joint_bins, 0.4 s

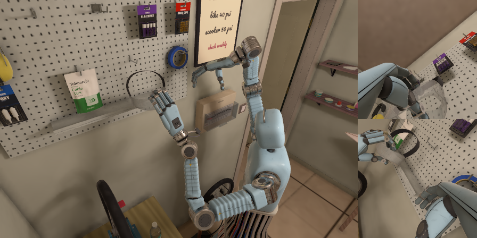R joints 157 43 -72 46 -86 115 -141, 363 -50 911, 0 0 -100, 100 0 0, 108, tips 16 23 126, 25 155 127, 7 155 127, -11 156 122, -28 156 103. L joints 68 47 -4 105 18 -28 58, 550 135 907, 80 -59 -3, -13 -12 -98, 43, tips 17 -58 128, 25 -118 127, 7 -116 127, -11 -115 123, -28 -128 106. Torso joints 550. Camera 290 838 1327, 20 -80 -57, -97 -24 0

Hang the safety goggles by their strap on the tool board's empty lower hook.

128 127 128 127 128 128 128 255 128 128 128 128 128 128 128 128 128 128 128 128 128 128 128 157 115 123 102 128 131 121 66 128 128 128 128 128 128 128 128 128 128 128 128 128 128 128 128
